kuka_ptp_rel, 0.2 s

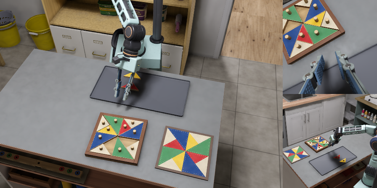R joints 77 17 97 113 134 -54 63, 522 0 89, 45 -19 -87, -40 -92 0, 30. Torso joints 138. Camera 1375 163 1074, -66 -6 -75, -8 100 -1

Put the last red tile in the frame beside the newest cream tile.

PTP_REL {A1 11.62, A2 -1.51, A3 15.24, A4 4.40, A5 0.61, A6 -4.57, A7 11.70}
